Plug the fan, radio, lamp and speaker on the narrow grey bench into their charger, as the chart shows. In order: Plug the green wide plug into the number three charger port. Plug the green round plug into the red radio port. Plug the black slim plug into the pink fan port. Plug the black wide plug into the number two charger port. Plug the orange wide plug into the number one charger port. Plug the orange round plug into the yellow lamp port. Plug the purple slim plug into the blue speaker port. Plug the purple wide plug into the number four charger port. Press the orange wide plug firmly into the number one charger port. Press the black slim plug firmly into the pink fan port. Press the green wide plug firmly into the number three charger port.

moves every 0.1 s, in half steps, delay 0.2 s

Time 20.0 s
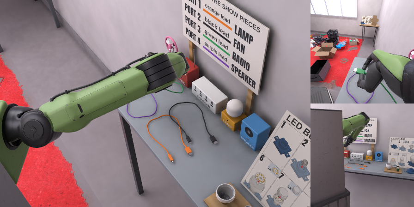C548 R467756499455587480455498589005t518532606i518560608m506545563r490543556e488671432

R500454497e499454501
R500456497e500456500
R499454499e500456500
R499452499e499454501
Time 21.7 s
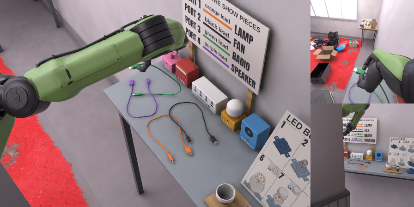C548 R467730498456587480455498589005t518532606i518560608m506545563r490543556e489645432

B538500492
B545500491
B543500491
B532500493
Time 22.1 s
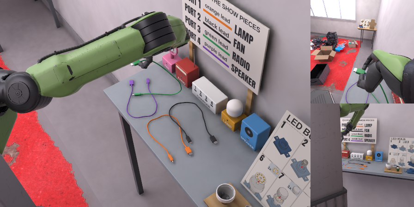C548 R470729507456588481457498590005t518532606i518560608m506545563r490543556e490645443

B515500496
hold
hold
hold
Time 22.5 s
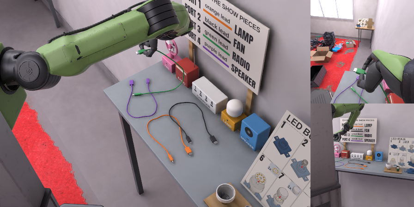C548 R472730518455587481458498591005t518532606i518560608m506545563r490543556e492645450

hold
hold
hold
hold
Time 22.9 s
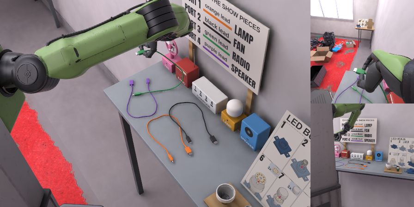C548 R472730517455587481459498591005t518532606i518560608m506545563r490543556e492645450

hold
hold
hold
hold
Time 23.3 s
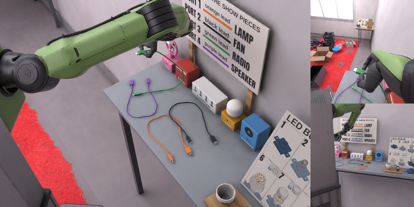C548 R472729517455587481459498591005t518532606i518560608m506545563r490543556e492645450

hold
R500504503506514505500
R505512510513528509500t500504499i501493496
R511520518518542513500t500504498i501492495
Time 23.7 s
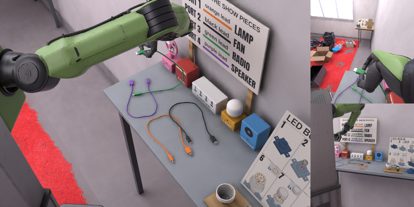C548 R472729517455587482459498591005t518532606i518560608m506545563r490543556e492647448

R516524525518552513500t500506498i502491495
R519528530513554506500t501507497i502490495
R521528530507550498500t500509496i502489494
R524526527504546496500t501510495i503488493
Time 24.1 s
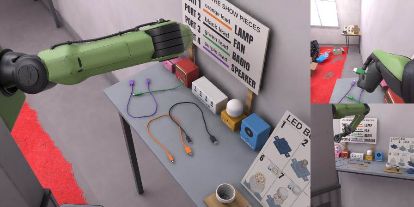C548 R475734522446583509492484598005t518532606i518560608m506545563r490543556e496659435

R530522524503542494500t501512495i503487492
R538512523502542491500t501510496i502488493
R545498527505544488500t500506498i498491495m500501499r500500499
R550486528506546484500t500507497
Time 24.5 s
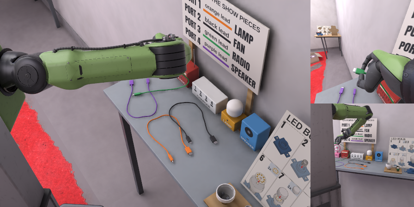C548 R481739528455585528524481595005t519532607i522559608m506545563r490543556e497664431

R552482523506548484500
R561488509508550485500i502492495
R570498493506552487500t500508496i502490494
R571510475504552487500t500510495i502489493
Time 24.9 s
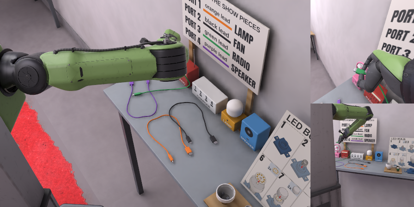C548 R493736534477587544553473581005t519532607i518559608m506546562r490543555e497665430

R566516462499552486500t501512494i503487492
R558522447496550486500t501513494i503486492
R550528435494548486500t501515492i502485490
R544532421492546485500i498484489e499514489
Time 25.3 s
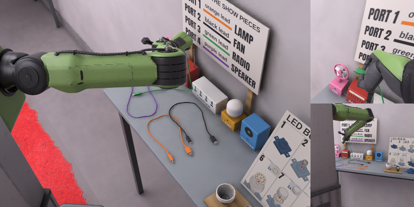C548 R509739528503587549576466555005t519532607i522559608m506546562r490543555e497669428

R538532410491546484500e500510494
R523532402492546485500t502515492e500506494
R509530400494542489500e498518485
R500522416495534493500i503485490
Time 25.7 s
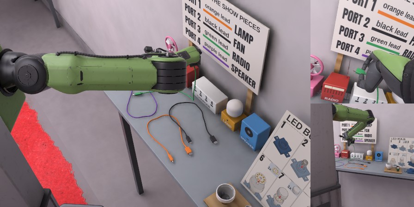C548 R519745511528588539587460528005t519532607i518559608m506546562r490543555e497671426

R497514438500528497500
R496514456515532508500
R494520471528540517500t501514493i502486491
R493528481532546521500t500509496i500490494
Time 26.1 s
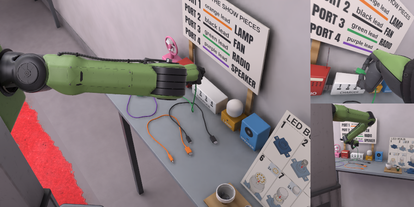C548 R519750494540587531590457506005t519532607i520559608m506546562r490543555e495679419

R493532483532550521500t500510496i501489494
R492538488528552520500t501512495i503488493
R491546489525554520500t501513494i503487492
R488552492520556520500t500509496i502490495
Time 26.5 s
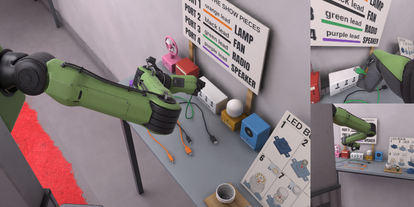C548 R518756490539584537590474465005t519532607i518559608m506546562r490543555e486704412

R487554494512558519500t500507497i498491495
R486556498505556521500
R487556502501552520500t501507497i500492495
R503548511501532514500
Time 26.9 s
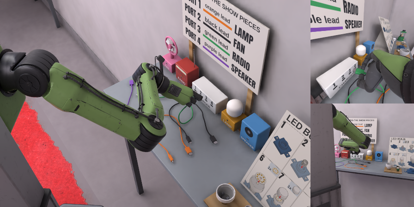C548 R515768489540586531569493428005t519532607i519559608m506546562r490543555e474723421

R521536516500510508500
R520520510t501509496i502491495
Rt501510495i502489494
Rt500509496i501490495
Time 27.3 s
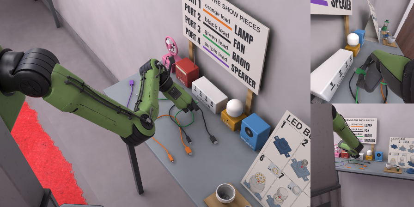C548 R516777491537590523555499416005t519532607i519559608m506546562r490543555e469728430

Rt500507497i501492496
hold
hold
hold
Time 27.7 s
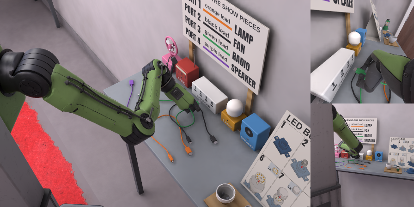C548 R517777491537590524555499416005t519532607i518559608m506546562r490543555e469728430

R517502499499490499500
R530506500498480496500
R526506501
R516502506500494500500
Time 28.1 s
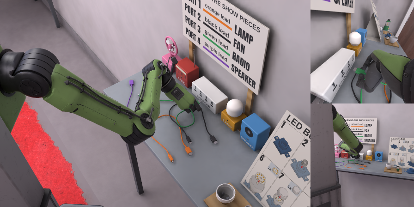C548 R519778491537590525559498419005t519532607i519559608m506546562r490543555e471727428

R509498508
R506498505
R507498504
R507498504
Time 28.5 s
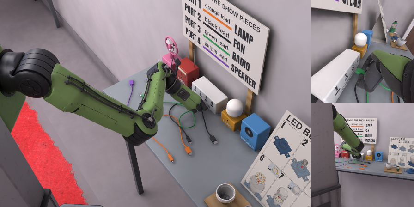C548 R522778492536589526563498422005t519532607i519559608m506546562r490543555e471727429

R507498507
R509498511t501508496i502490494r500500501
R511498512499500501500t502510495i502489493
R512500513t502511495i502487492
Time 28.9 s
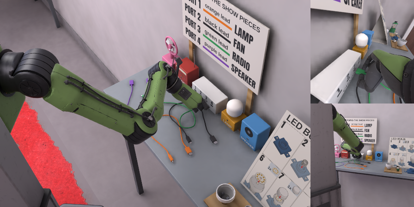C548 R524778493536590526563498422005t518532607i519559608m506546562r490543555e471726430

R511500512t503513494i502486491
Rt503514493i503485491
Rt504515492
hold
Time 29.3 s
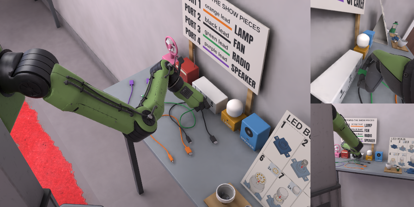C548 R525778494535590525562498422005t517533606i518559608m506546562r490543556e471726431

hold
hold
R505498510
R505498512501500501500
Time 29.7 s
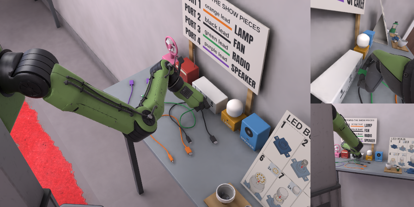C548 R525778494535590526562498422005t517533606i518559608m506546562r490543556e471726431

R509500514
R512498516
R514498515
hold
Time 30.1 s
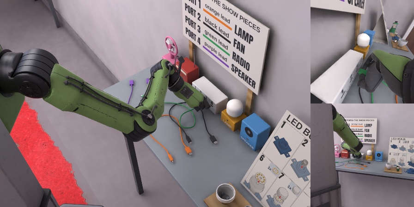C548 R525778495535590526562498422004t517533606i518559608m506546562r490543556e471726433

R506496508500498500500t502515492
hold
R506498508
R506498508500500500500
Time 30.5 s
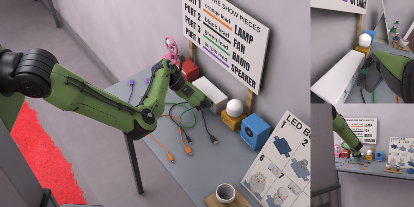C548 R526778495534590526563498422004t517533606i518559607m506546562r490543556e471726433

hold
R505498507
R503498503
R500500500501502499500
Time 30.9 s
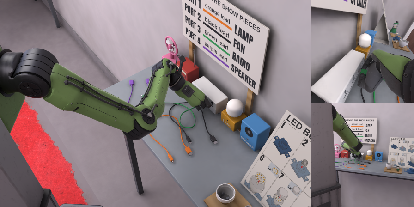C548 R526778495534590526563498422004t517533606i518559607m506546562r490543556e471726433

R490498493501508499500
R479498487504514498500
R475498483504516498500t501513493i503486493
R475496483504516498500t501509496i502490496r500500499
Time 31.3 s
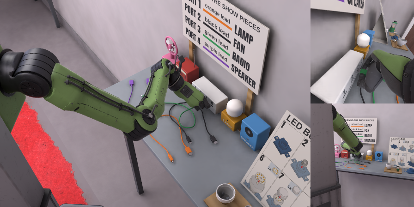C548 R524778494537589526559499419004t518533606i518559607m506546562r490543556e471727432

R484498491t500506497i501492497
hold
hold
R500500500
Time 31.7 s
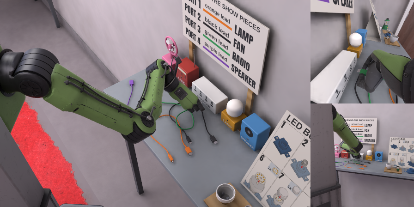C548 R521778492539589524553500415005t518533606i518560608m506546562r490543555e470728431

hold
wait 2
R485500489
R469500480499500499500
R454500470
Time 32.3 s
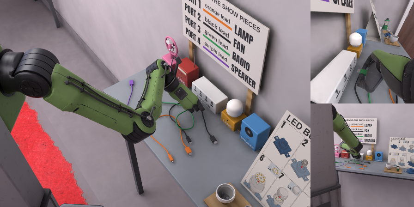C548 R520778491539589524553500415005t518533606i518559608m506546562r490543555e470728430

R448500465
R464500457498502496500
R488502454497502495500t500508496i502490495
R506514460497500495500i502491495
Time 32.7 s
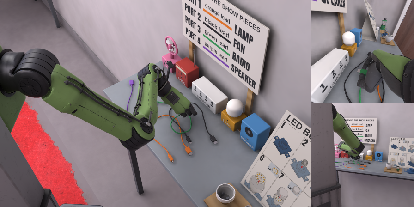C548 R511778485540588524553499415005t518533606i518559608m506546562r490543555e469728422

R515528468t501507497
R512534484501500501500
R504532496502500504500
R500518500
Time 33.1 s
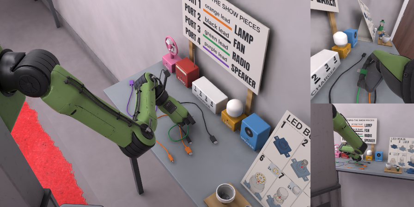C548 R512782476543587522552496415005t518533606i518559608m506546562r490543555e469727416

R499506501
hold
hold
Rt500507497i501492496r500500501
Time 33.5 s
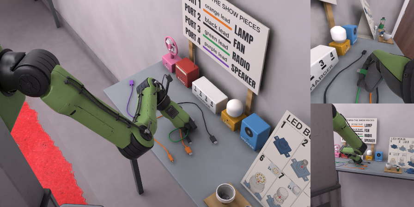C548 R513785476542588523552498415005t518533606i519559608m506546562r490543555e468728417

R500500500t500504498i501496497m500499503r500499503
Rt499498500i499503499m500499506r500497506
Rt499494501i499507500m500498509r500498506
Rt499493502i499508500m500500507r500498507
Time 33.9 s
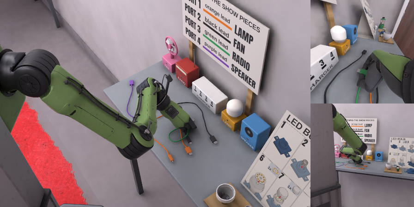C548 R512785476542588523552498415005t518533606i518560608m506545564r490543557e468728417

Rt499493501m500500503r500499507
Rt499494500i500502500m500500504r500500506
Rt499495500r500500505
Rt498496500r500501503
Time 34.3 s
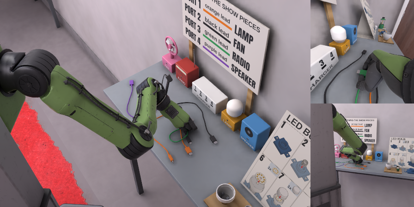C548 R512785476542588523552498415013t518528607i517568608m506544571r490540565e468728417

hold
hold
Rt499497501r500501500
Rr500500499
